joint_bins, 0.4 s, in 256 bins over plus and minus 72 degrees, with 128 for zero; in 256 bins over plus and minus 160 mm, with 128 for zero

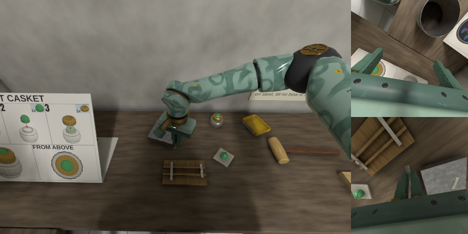R joints 102 26 -113 97 -112 80 -94, 486 -114 63, -1 1 -100, 64 77 0, 7. L joints 21 115 -16 137 129 -82 65, 314 381 203, 1 0 -100, -5 100 0, 110. Torso joints 294. Base. Head -15 45. Camera 162 -21 532, 68 -18 -71, -26 -97 0

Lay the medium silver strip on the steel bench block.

122 115 131 96 134 131 130 0 128 128 128 128 128 128 128 255 128 128 128 128 128 128
